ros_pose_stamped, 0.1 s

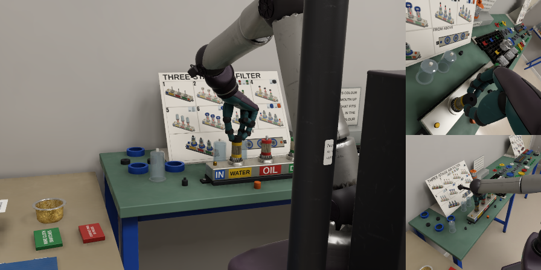R 532 -59 125, 1 1 -100, 26 -97 -1, 20, tips 16 30 124, 23 65 125, 6 65 124, -10 43 56, -22 42 51. Base. Camera -508 520 409, 88 -41 -23, -41 -91 2
pose: {position: {x: 0.5317, y: -0.0595, z: 0.1255}, orientation: {x: -0.991, y: -0.130, z: -0.006, w: 0.005}}
gripper: {position: 0.0200}
thumb: {thumb_x: 0.0160, thumb_y: 0.0300, thumb_z: 0.1235}
index: {index_x: 0.0235, index_y: 0.0649, index_z: 0.1250}
middle: {middle_x: 0.0064, middle_y: 0.0650, middle_z: 0.1243}
ring: {ring_x: -0.0099, ring_y: 0.0428, ring_z: 0.0555}
little: {little_x: -0.0218, little_y: 0.0417, little_z: 0.0508}
base: {forward: 0.0000, left: 0.0000, turn_left: 0.000}

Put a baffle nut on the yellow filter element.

pose: {position: {x: 0.5312, y: -0.0586, z: 0.1248}, orientation: {x: -0.980, y: 0.199, z: 0.001, w: 0.000}}
gripper: {position: 0.0048}
thumb: {thumb_x: 0.0182, thumb_y: 0.0499, thumb_z: 0.1167}
index: {index_x: 0.0215, index_y: 0.0526, index_z: 0.1212}
middle: {middle_x: 0.0062, middle_y: 0.0558, middle_z: 0.1211}
ring: {ring_x: -0.0102, ring_y: 0.0423, ring_z: 0.0560}
little: {little_x: -0.0213, little_y: 0.0413, little_z: 0.0517}
base: {forward: 0.0001, left: -0.0001, turn_left: 0.000}
